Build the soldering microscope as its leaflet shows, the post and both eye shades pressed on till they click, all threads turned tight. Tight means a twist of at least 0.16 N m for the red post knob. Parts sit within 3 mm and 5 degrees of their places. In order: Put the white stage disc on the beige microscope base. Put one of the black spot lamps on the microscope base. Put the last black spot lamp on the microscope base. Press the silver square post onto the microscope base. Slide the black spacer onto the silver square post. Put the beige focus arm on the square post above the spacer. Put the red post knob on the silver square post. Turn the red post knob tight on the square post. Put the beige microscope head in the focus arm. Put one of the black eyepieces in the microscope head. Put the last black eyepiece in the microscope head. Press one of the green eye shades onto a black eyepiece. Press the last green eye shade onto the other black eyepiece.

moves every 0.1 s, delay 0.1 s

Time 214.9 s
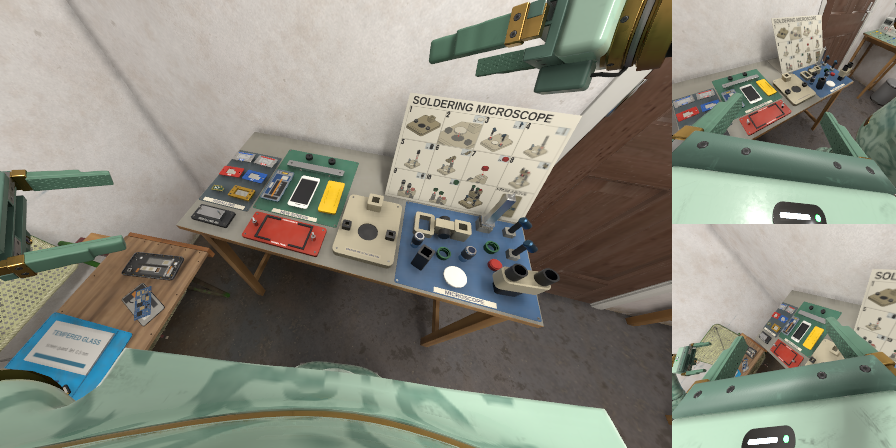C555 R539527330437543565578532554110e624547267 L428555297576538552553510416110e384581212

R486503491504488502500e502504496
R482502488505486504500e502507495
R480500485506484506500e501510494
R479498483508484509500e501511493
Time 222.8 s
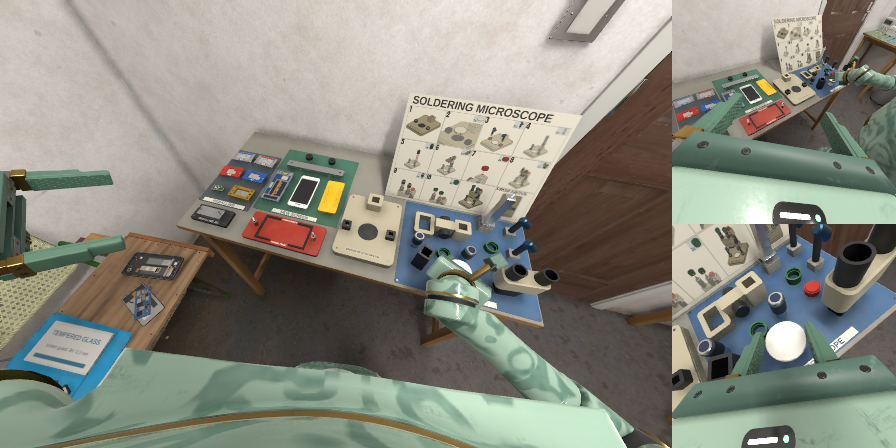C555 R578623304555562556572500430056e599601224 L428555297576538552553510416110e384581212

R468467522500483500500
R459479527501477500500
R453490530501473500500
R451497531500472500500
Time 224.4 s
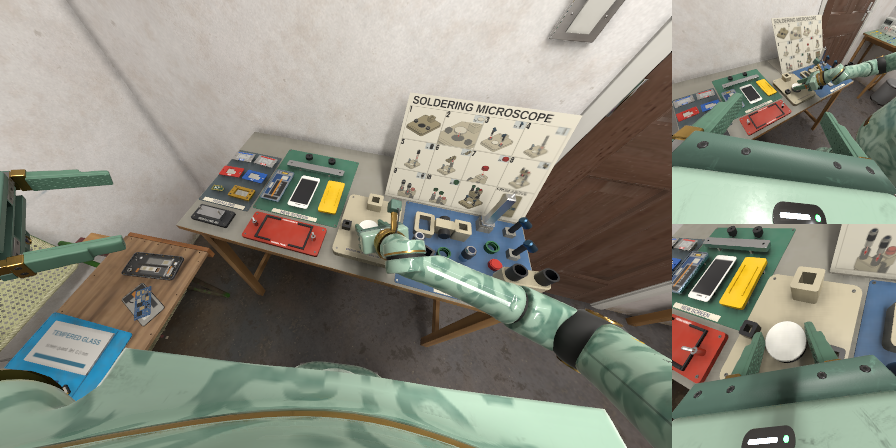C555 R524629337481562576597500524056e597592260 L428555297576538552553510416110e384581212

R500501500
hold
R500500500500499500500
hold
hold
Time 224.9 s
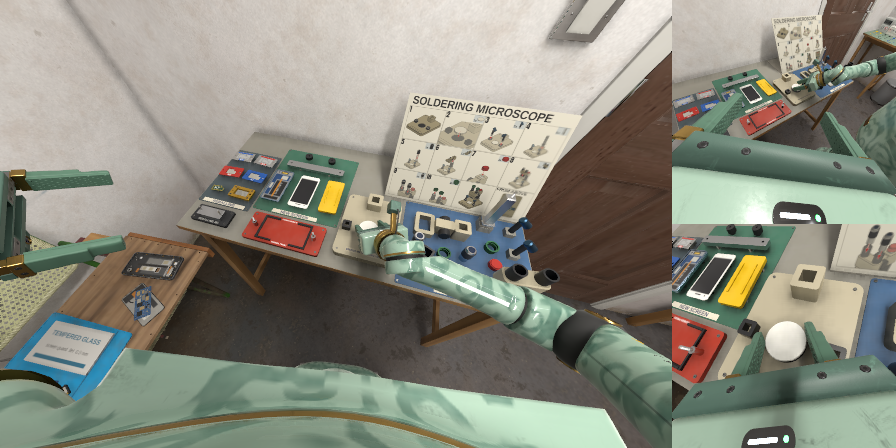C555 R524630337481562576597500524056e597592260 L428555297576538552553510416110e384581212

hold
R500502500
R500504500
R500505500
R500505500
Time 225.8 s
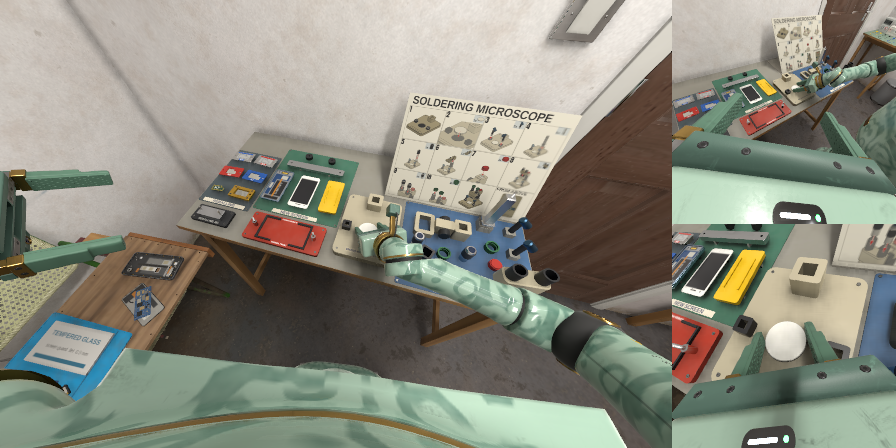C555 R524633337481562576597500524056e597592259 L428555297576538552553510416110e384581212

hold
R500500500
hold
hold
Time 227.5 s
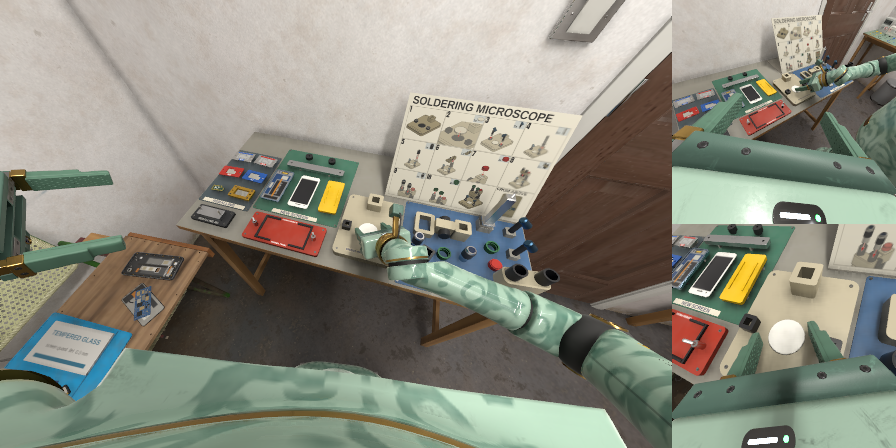C555 R525627333483562576597499523063e598592258 L428555297576538552553510416110e384581212

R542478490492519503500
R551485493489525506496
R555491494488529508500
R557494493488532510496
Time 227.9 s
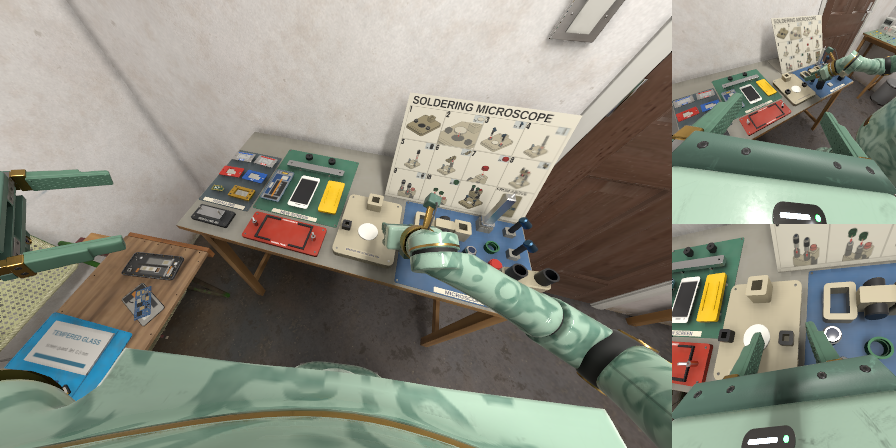C555 R544619329501572570599507491059e603592253 L428555297576538552553510416110e384581212

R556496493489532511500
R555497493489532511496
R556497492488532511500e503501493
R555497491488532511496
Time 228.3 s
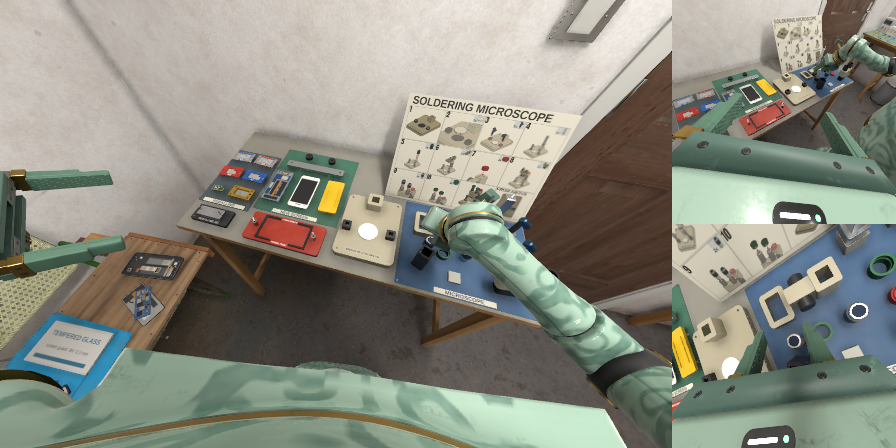C555 R568617326517584552582517445051e606592248 L428555297576538552553510416110e384581212

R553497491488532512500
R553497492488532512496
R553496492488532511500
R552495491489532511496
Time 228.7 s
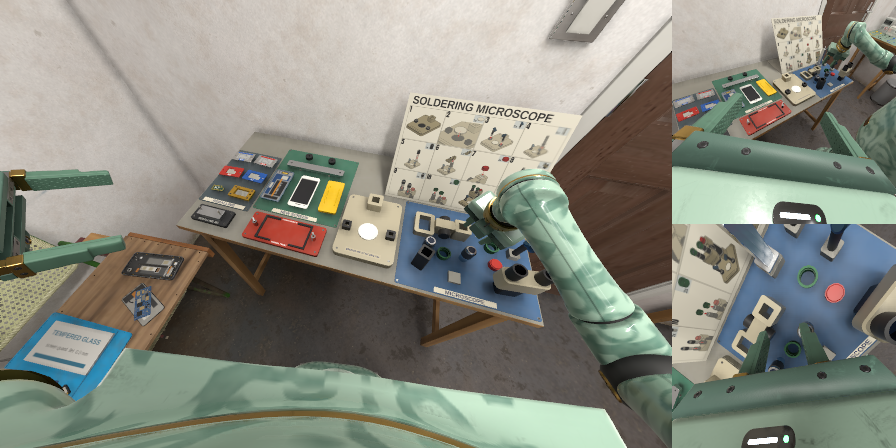C555 R591616323520594526544515412043e609590247 L428555297576538552553510416110e384581212

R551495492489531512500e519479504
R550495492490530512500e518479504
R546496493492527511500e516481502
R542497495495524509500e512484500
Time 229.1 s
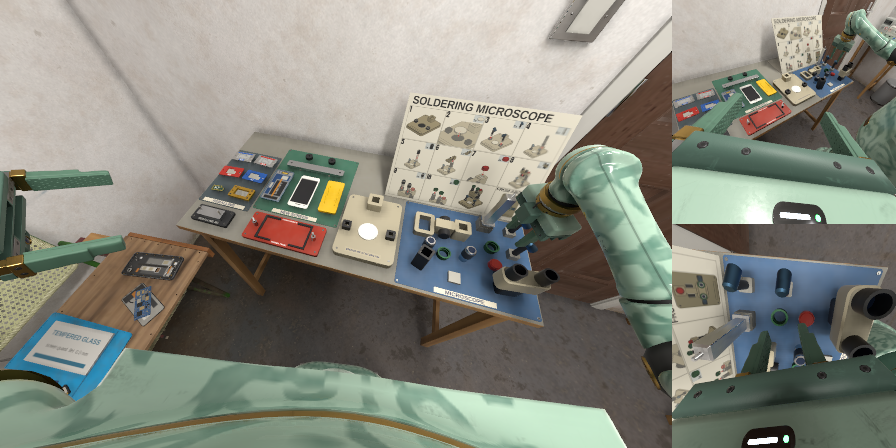C555 R614614319510599504498504400039e617581248 L428555297576538552553510416110e384580212

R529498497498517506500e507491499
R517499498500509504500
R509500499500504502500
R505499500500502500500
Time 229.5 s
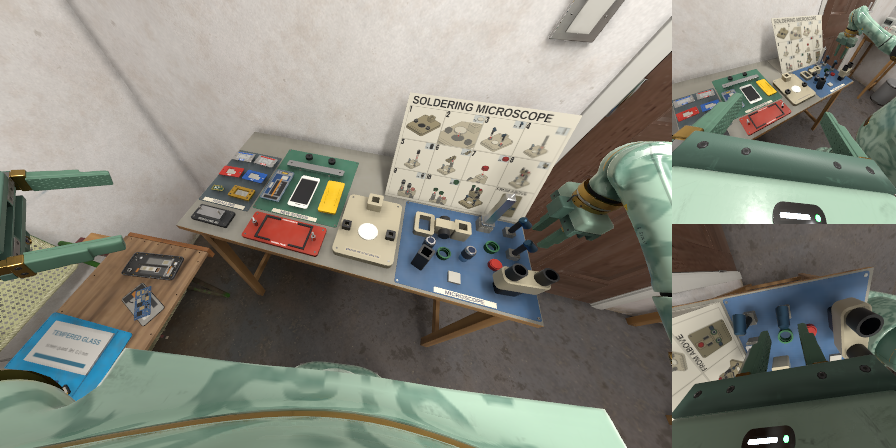C555 R625614318501600499476499403039e621577248 L428555297576538552553510416110e384581212

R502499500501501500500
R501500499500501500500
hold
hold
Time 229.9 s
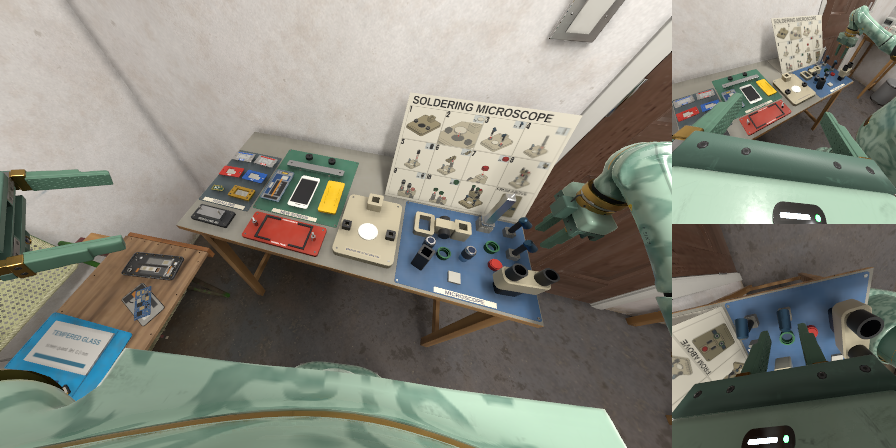C555 R626614318500600499474499404039e621576248 L428555297576538552553510416110e384581212

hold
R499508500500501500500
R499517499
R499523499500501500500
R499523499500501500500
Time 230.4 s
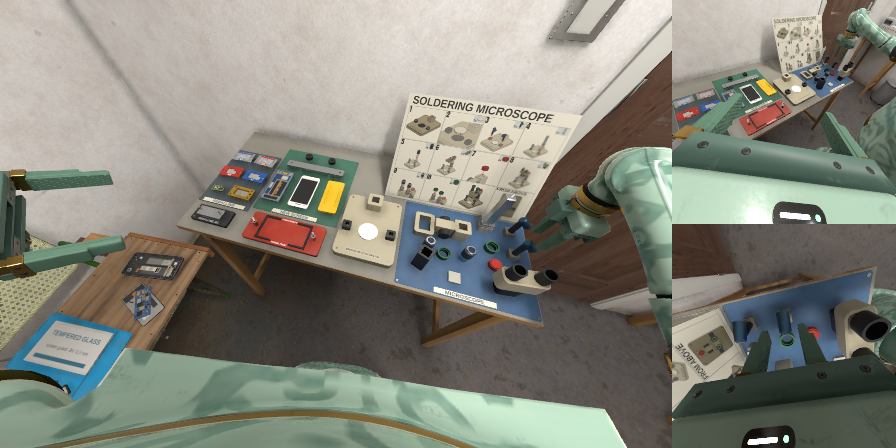C555 R626618318500600499473499404039e620578248 L428555297576538552553510416110e384581212

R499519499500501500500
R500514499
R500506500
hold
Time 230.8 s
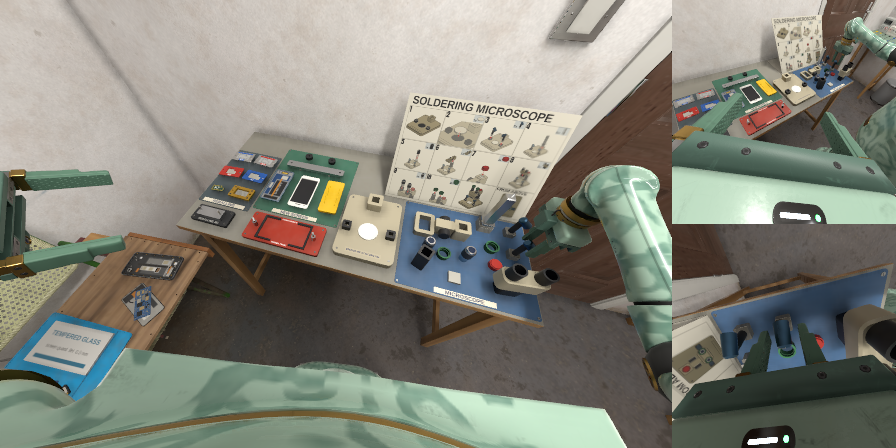C555 R626626317500600499472499404039e617582247 L428555297576538552553510416110e384581212

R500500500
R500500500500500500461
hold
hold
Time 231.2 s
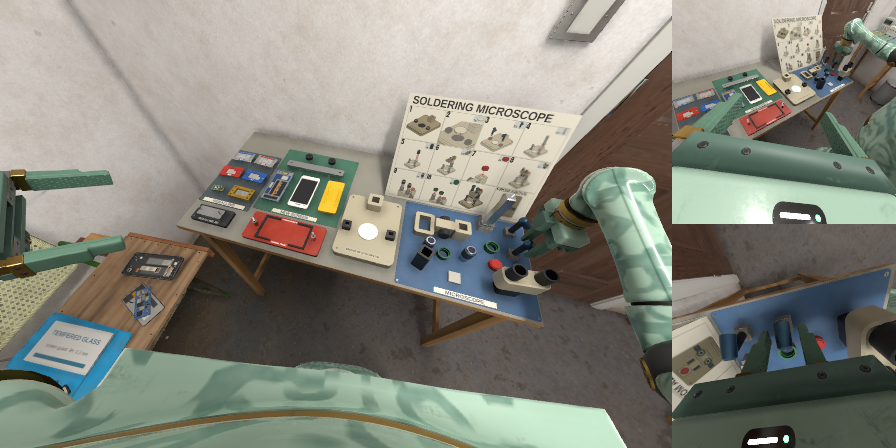C555 R625627317500600499472499404034e617582247 L428555297576538552553510416110e384581212

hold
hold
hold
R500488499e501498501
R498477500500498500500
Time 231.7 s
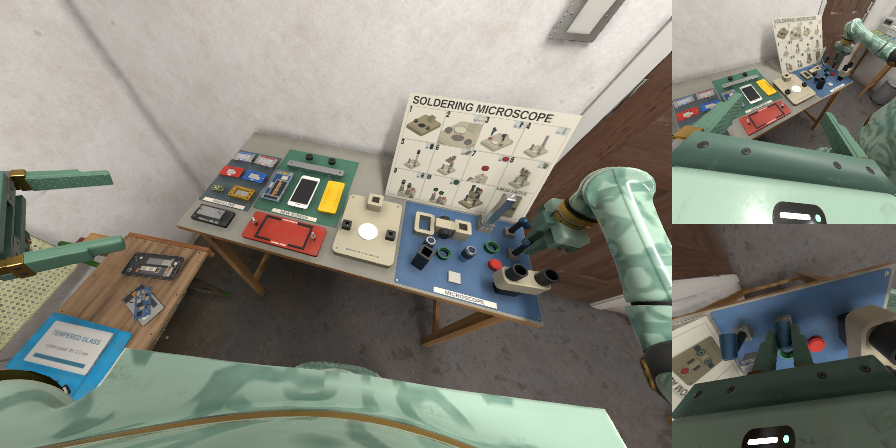C555 R625626317500600499472499404020e617582247 L428555297576538552553510416110e384581212

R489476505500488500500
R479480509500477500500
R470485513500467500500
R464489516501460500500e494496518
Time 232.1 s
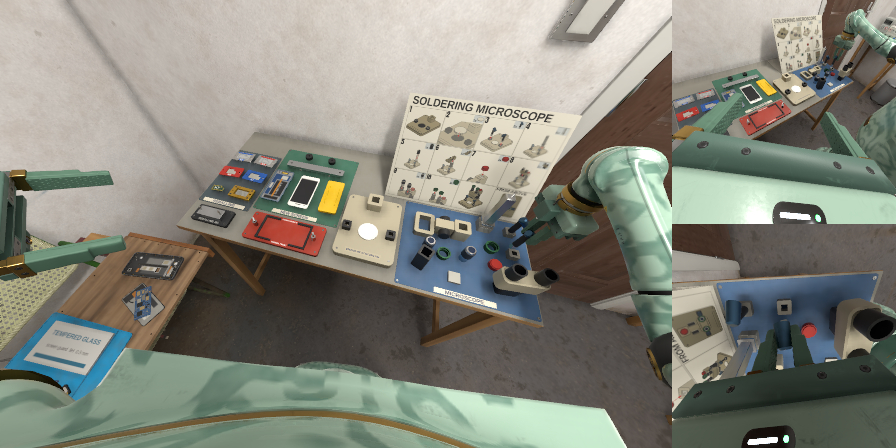C555 R619617320501600499496499400020e618580250 L428555297576538552553510416110e384581212

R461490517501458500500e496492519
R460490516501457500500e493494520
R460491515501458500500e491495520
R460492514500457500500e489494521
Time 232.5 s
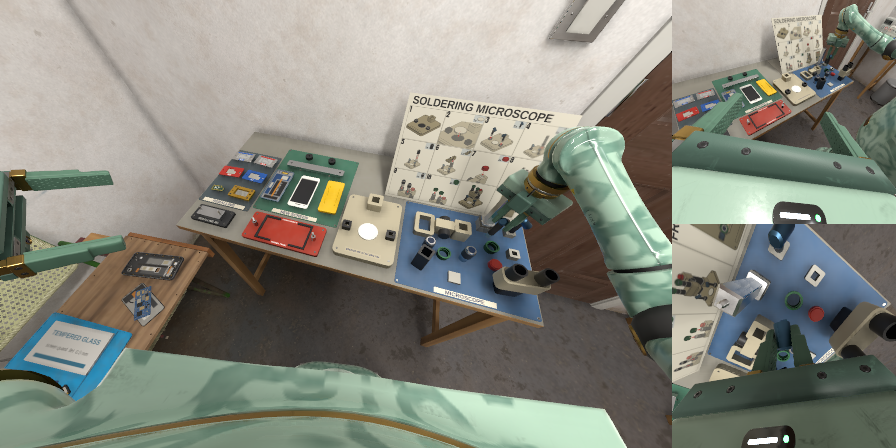C555 R602613327501600500556499417020e615577258 L428555297576538552553510416110e384580212

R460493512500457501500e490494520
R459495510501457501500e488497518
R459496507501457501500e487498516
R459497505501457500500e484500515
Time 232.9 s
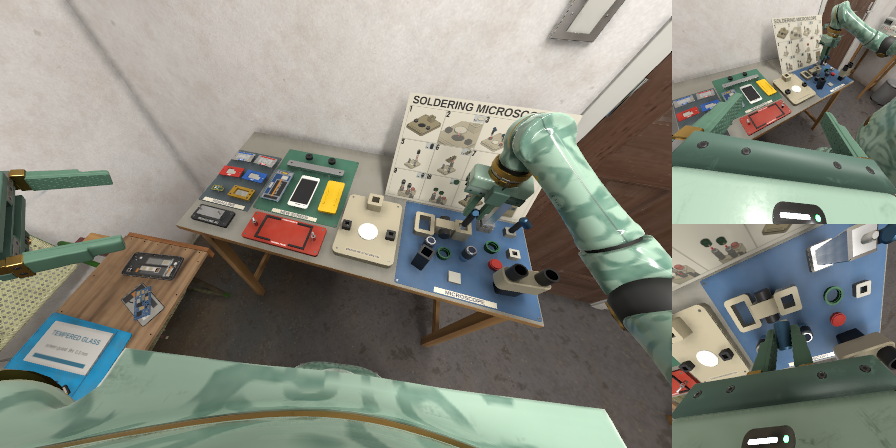C555 R584610332501600500595499469020e611575267 L428555297576538552553510416110e384581212

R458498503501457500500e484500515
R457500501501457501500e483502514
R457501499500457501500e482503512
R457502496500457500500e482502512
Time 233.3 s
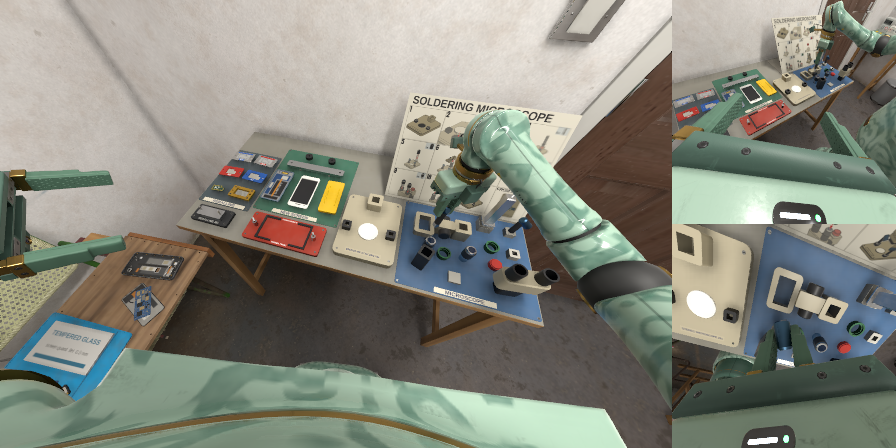C555 R566610334500600501594500533020e604575273 L428555297576538552553510416110e384580212

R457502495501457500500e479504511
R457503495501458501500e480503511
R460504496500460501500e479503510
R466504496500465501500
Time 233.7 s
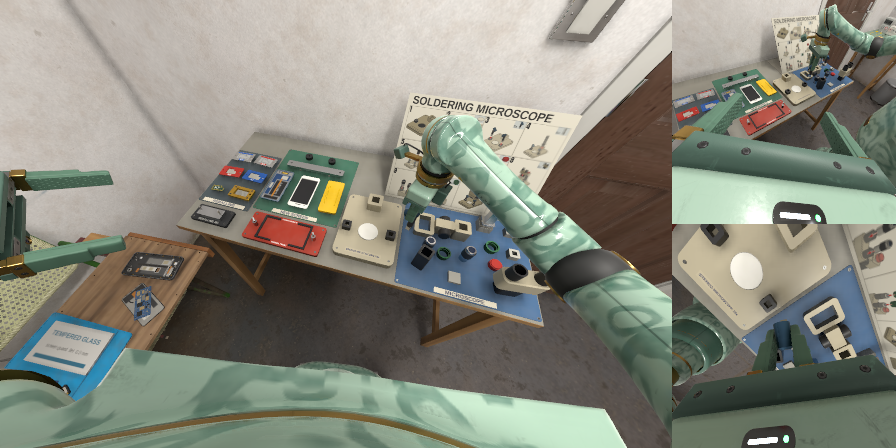C555 R547611332499600501555500583020e595576279 L428555297576538552553510416110e384580212

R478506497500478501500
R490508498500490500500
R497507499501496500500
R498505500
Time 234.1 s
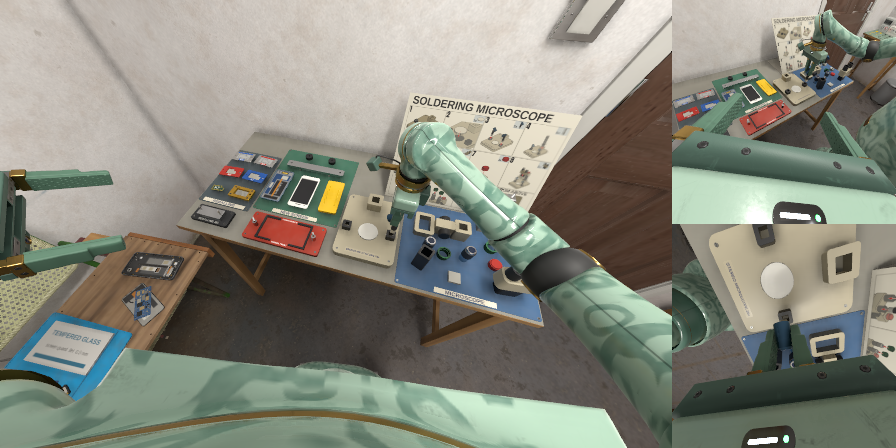C555 R539614331499600500529500596020e588579281 L428555297576538552553510416110e384581212

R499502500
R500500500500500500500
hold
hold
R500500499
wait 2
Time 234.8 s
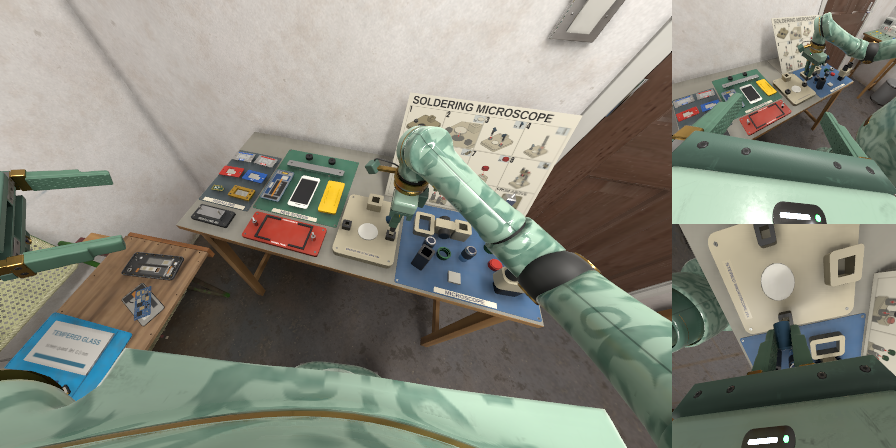C555 R539615331498600501528500596020e587580280 L428555297576538552553510416110e384581212

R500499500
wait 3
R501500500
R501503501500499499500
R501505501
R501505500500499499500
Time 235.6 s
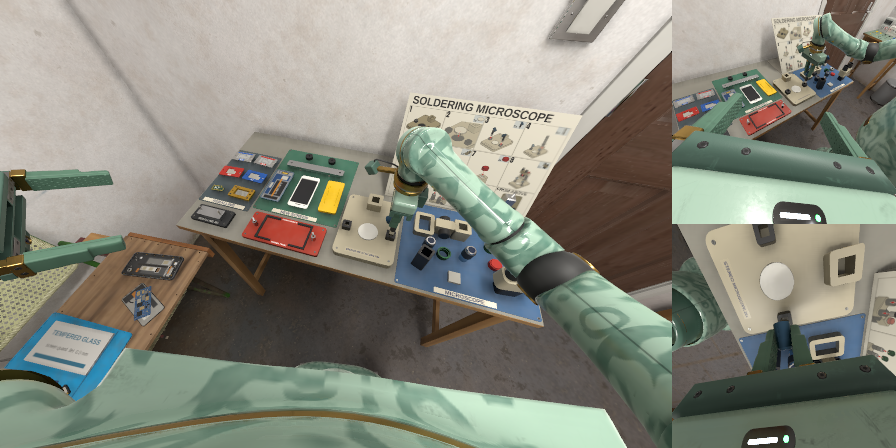C555 R539616332499600501527500596020e586580280 L428555297576538552553510416110e384581212

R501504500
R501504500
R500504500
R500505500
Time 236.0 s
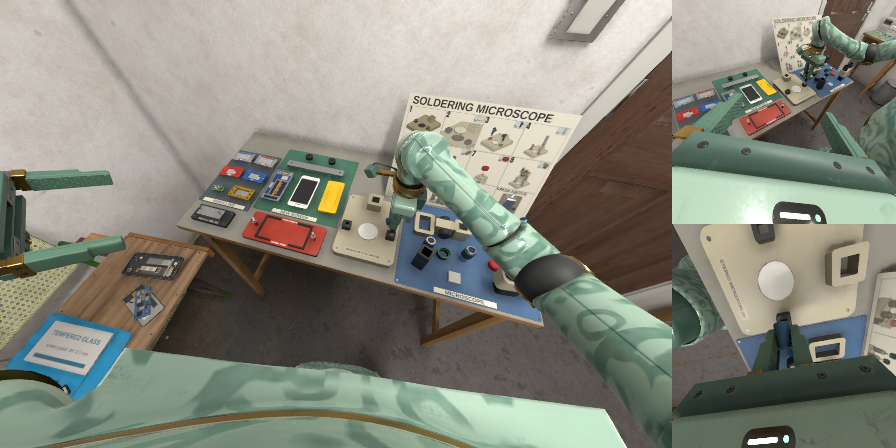C555 R539618332500600501526500596020e586581279 L428555297576538552553510416110e384581212

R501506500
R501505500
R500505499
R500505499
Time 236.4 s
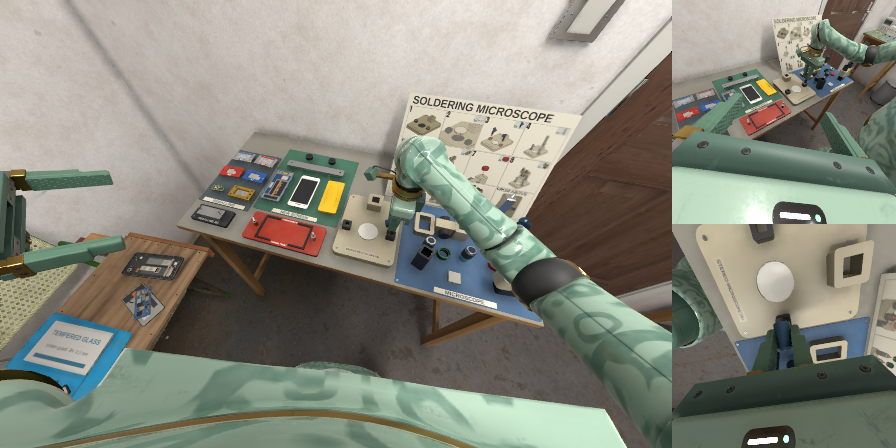C555 R539621332499600501527500596020e585583278 L428555297576538552553510416110e384581212

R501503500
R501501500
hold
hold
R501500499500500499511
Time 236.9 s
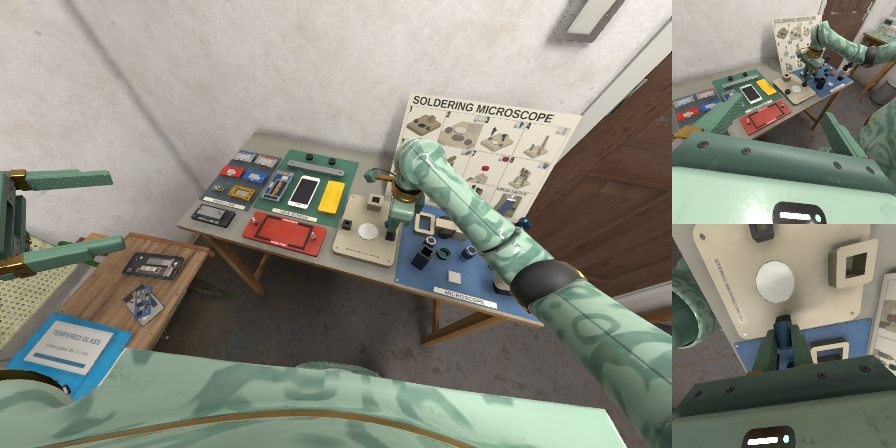C555 R539622332499600501527500596020e585584278 L428555297576538552553510416110e384581212

hold
hold
hold
hold
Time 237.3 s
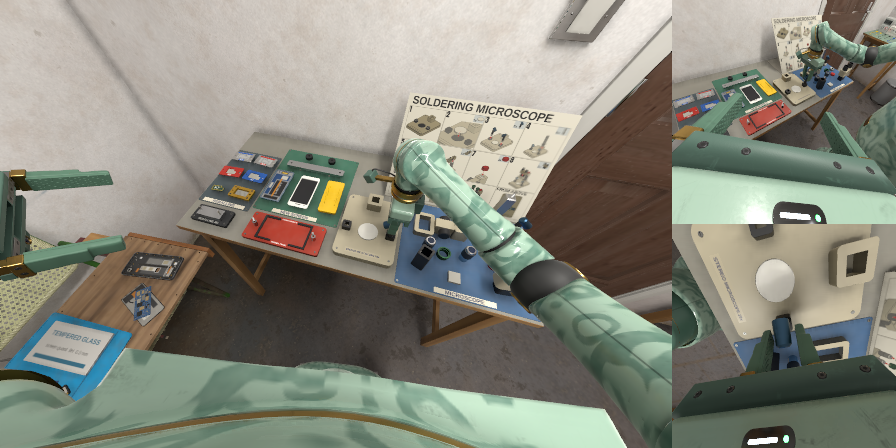C555 R539622332500600501527499596031e585584278 L428555297576538552553510416110e384581212

hold
hold
hold
hold
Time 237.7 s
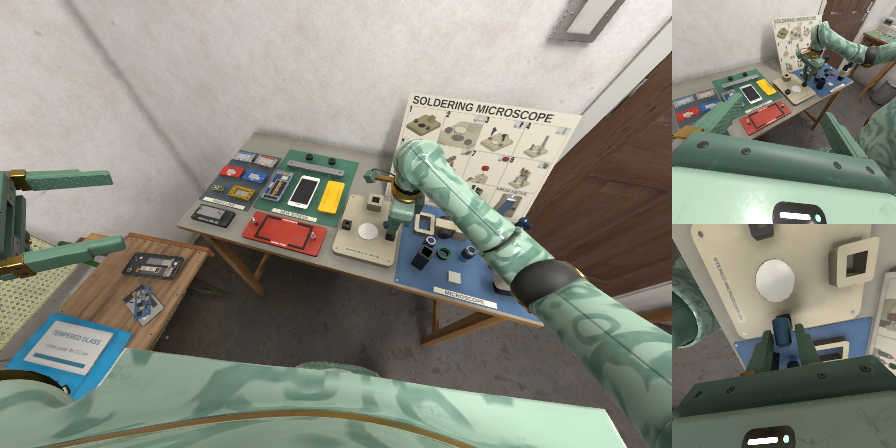C555 R539622332500600501527499596031e585584278 L428555297576538552553510416110e384581212

hold
hold
hold
hold
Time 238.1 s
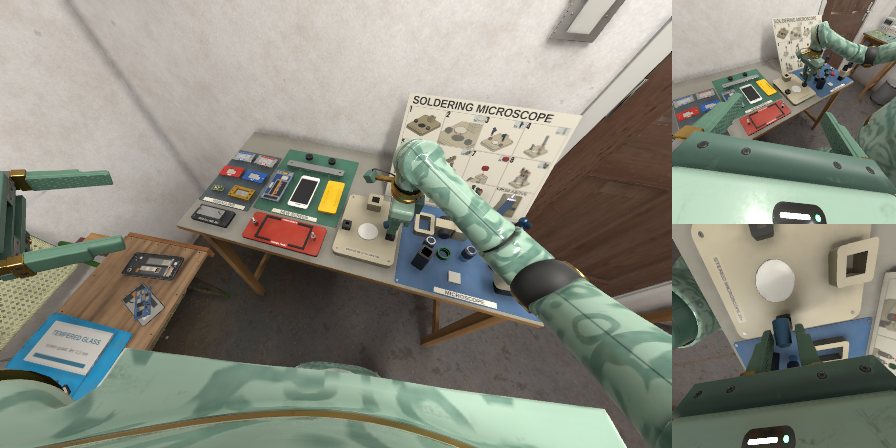C555 R539622332500600501527499596031e585584278 L428555297576538552553510416110e384581212

hold
R500488500
R500476500
R500467500
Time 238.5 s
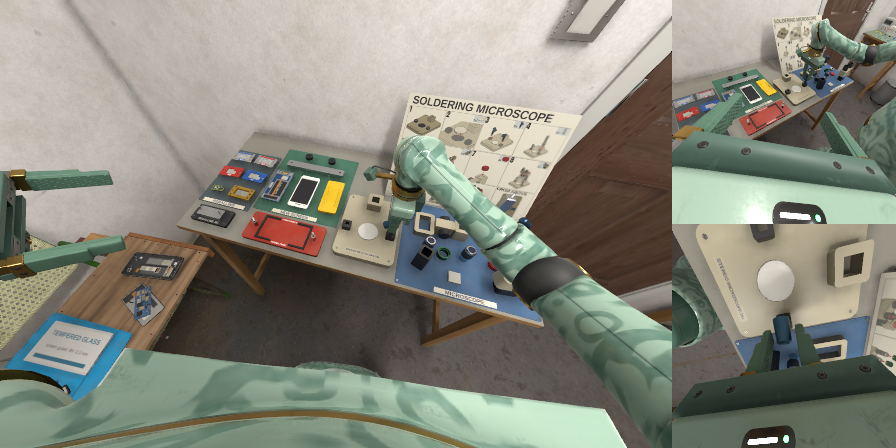C555 R539619332500600501526499596031e585582278 L428555297576538552553510416110e384581212

R500461499e510475514
R500457499
R499458499500500500500
R499467500e512466513
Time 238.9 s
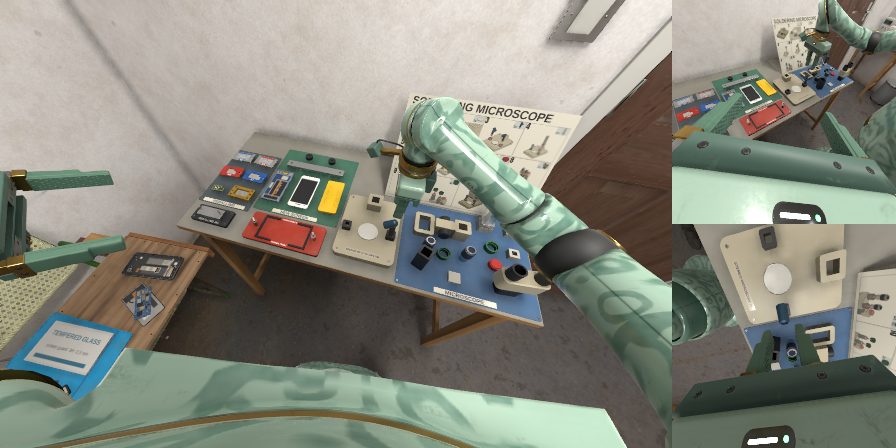C555 R539602332500600501527499596031e590572285 L428555297576538552553510416110e384581212

R500479500
R500489500
hold
hold
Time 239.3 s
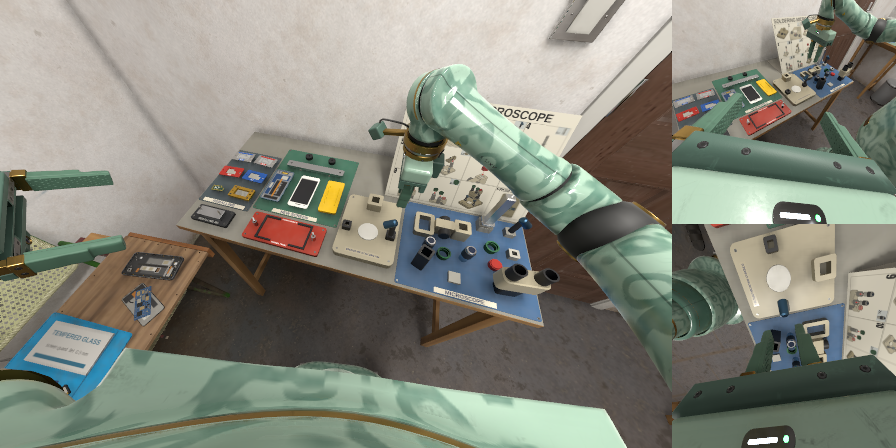C555 R539594332500600501527499596031e593561289 L428555297576538552553510416110e384581212

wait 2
B500499500
B503491500
R501500499 B508479500
B512471500
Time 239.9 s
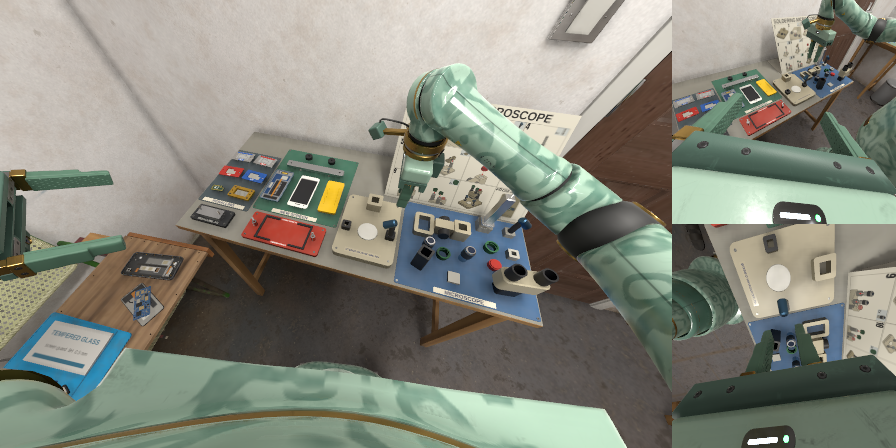C555 R539594332501600501527499596031e594561289 L428555297576538552553510416110e385581212

B511474500
B506486500
hold
hold
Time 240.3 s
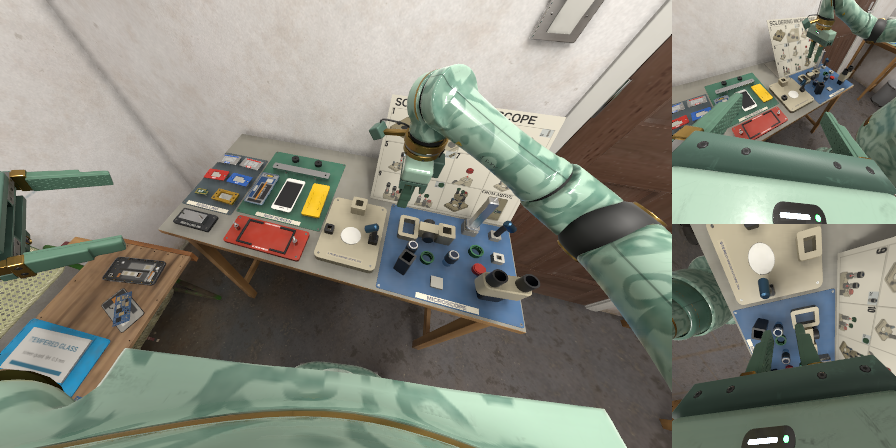C555 R539594331500600501527499596031e592561288 L427555297576538552553510416110e382580211

hold
hold
hold
hold
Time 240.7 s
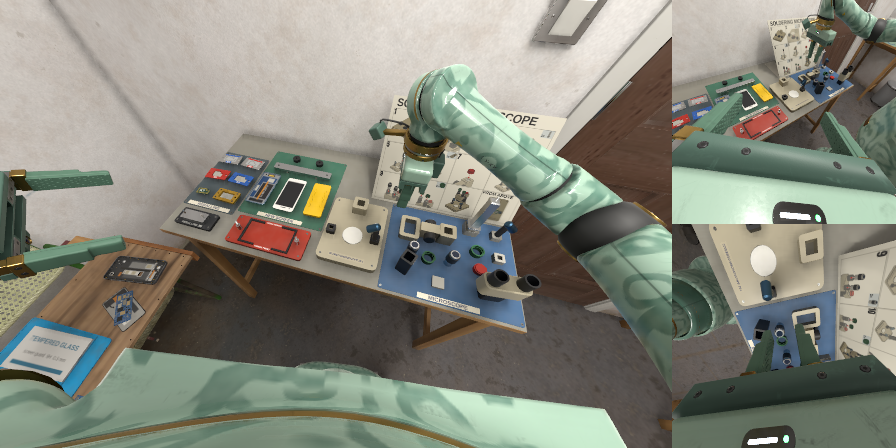C555 R539594331500600501527499596031e593561288 L428555297576538552553510416110e384581212

R509499498499509499500
R521499498497519498500
R532498497496529498500
R538497496495535497500
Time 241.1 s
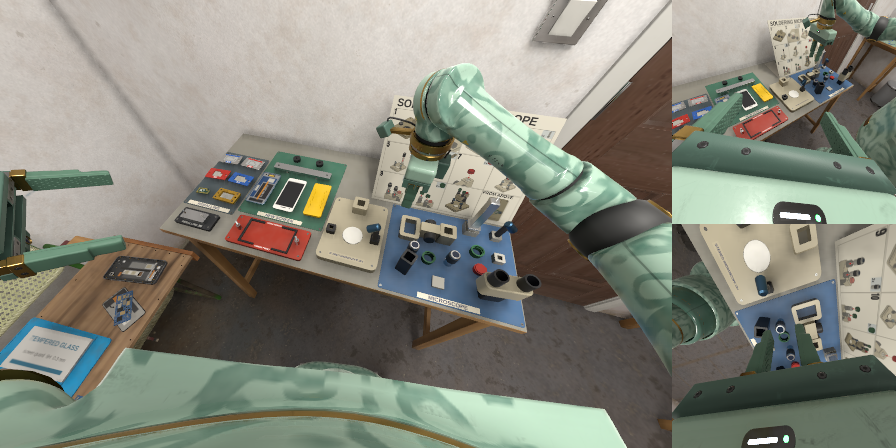C555 R544594331502600499540500592031e597559288 L428555297576538552553510416110e384581212

R541496495494538497500
R543496495494540497504
R543497495494541497500
R542496495494541497500
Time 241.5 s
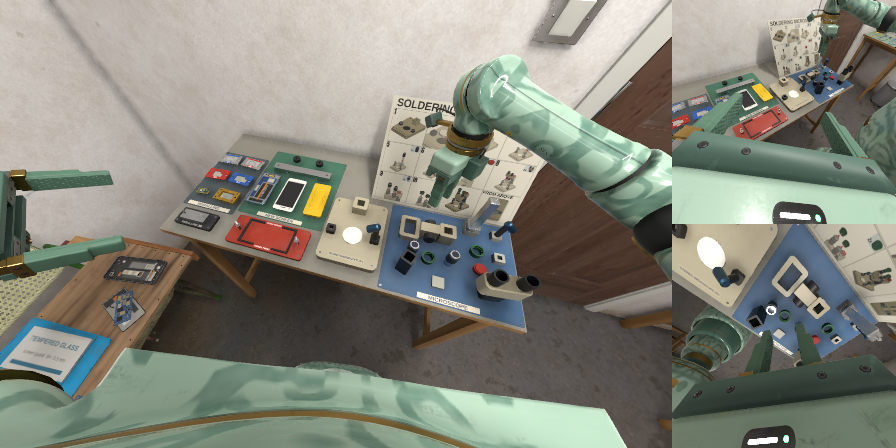C555 R561593329503599489583503555035e609550283 L428555297576538552553510416110e384581212

R541494495494541497500
R541493494495541497500
R540490493498541497500
R539488492500538498504
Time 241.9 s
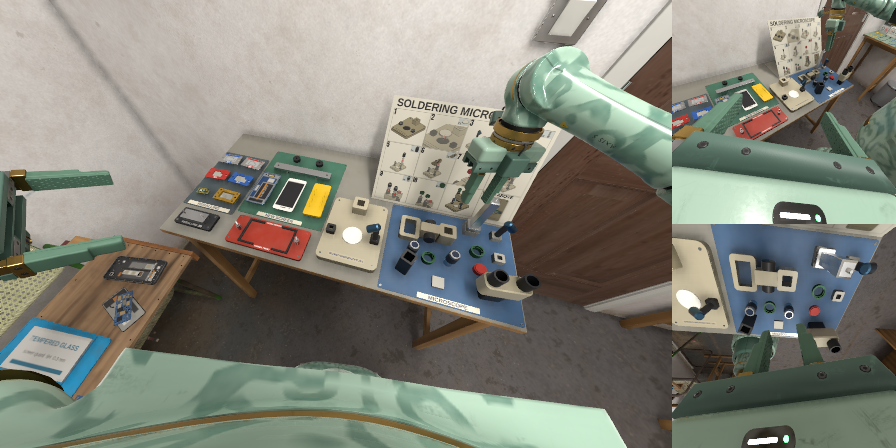C555 R580591327498598481600501495035e618543276 L428555297576538552553510416110e384581212

R542497493498532500500
R545510495496527502500
R544520500496529500500
R538525504497534498500
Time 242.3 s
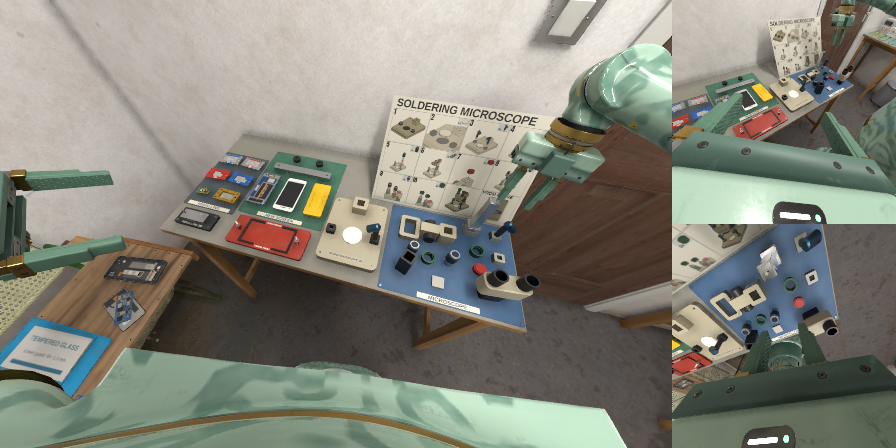C555 R598590324489598481585500447039e627540266 L428555297576538552553510416110e384581212

R529527508500538495500
R522526510502539492500
R517525511503539491500
R515524512504539490500
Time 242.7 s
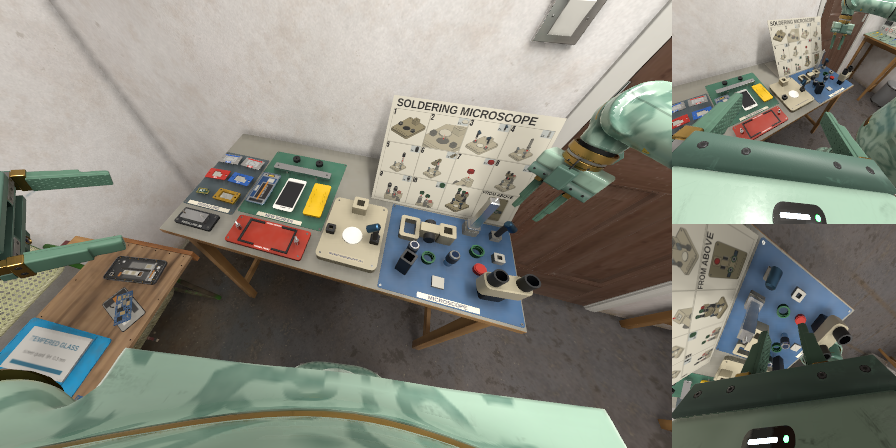C555 R612602327486598487544495410039e628543262 L428555297576538552553510416110e384581212

R514523511503537490500
R512521510503534491500
R508515507502524494500
R504508504502513496500
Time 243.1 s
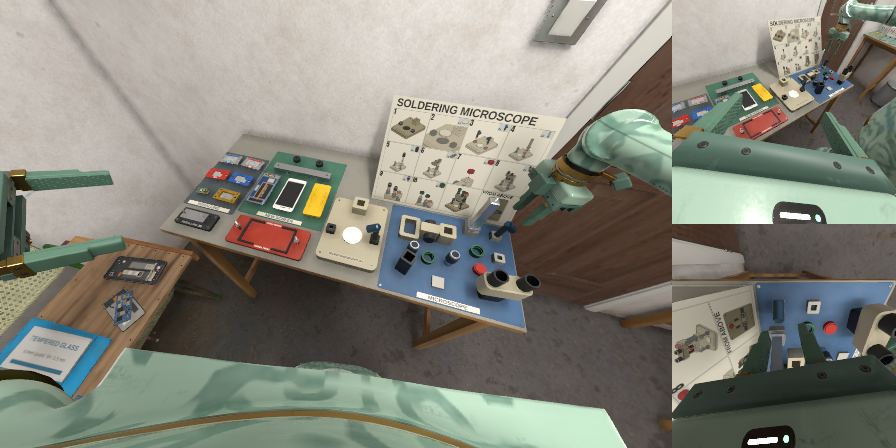C555 R618612331497600497489497401039e628546262 L428555297576538552553510416110e384581212

R502504502501507497500
R501502501501504499500
R501500500500502500500
R500500500500501500500
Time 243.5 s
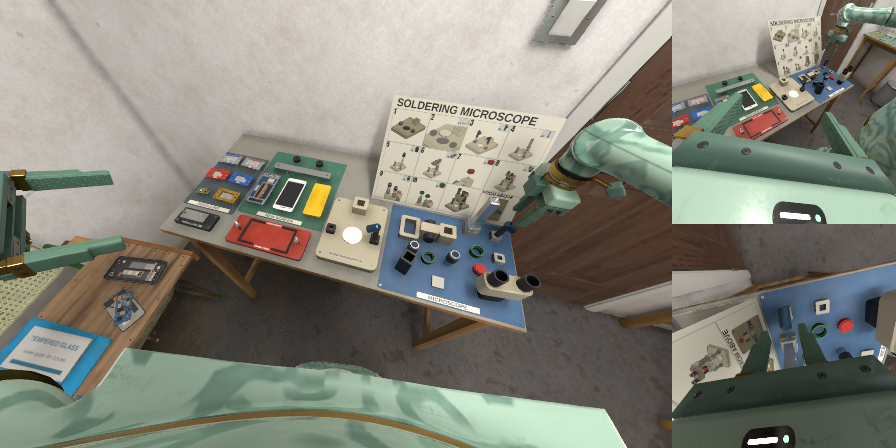C555 R620615333501600499474499403039e628547262 L428555297576538552553510416110e384581212

hold
hold
hold
R500508499
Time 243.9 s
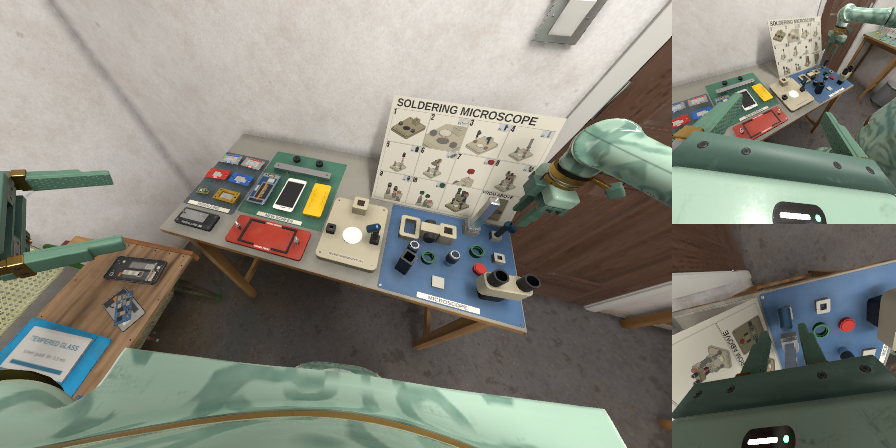C555 R619615333501600499473499404039e628547262 L428555297576538552553510416110e384581212

R499517498500501500500
R499522498
R500522499
R500518499
